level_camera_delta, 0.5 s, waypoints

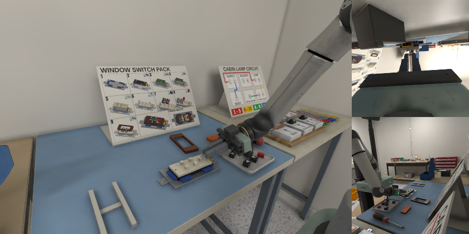R 117 297 482, -87 33 -35, 38 0 -93, 8. Camera 346, 2 36 93, 100 -6 0

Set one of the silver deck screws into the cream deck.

R500508500500500500499
